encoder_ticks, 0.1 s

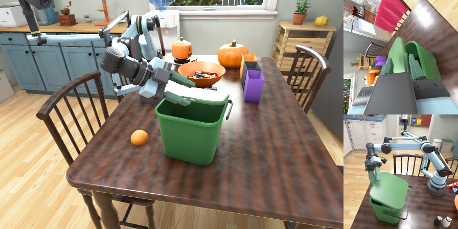R joints 38 42 93 58 102 -47, 481 -155 1021, 35 78 -51, 41 -62 -67, 43. Camera 901 -479 1296, -70 46 -54, 56 83 -3
2486,2530,3109,2713,3210,1518,43

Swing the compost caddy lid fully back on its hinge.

2448,2367,2988,2617,3118,1415,37
